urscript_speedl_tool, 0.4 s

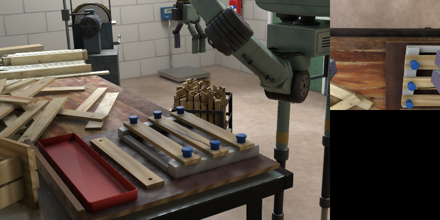R 63 247 1453, 0 100 0, 48 0 -88, 120. Camera 474, -1 29 96, 100 4 0

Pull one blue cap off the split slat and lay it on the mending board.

speedl(in_tool([-0.030, 0.016, 0.023, 0.00, 0.00, -0.28]), a=5)
rq_move(85)
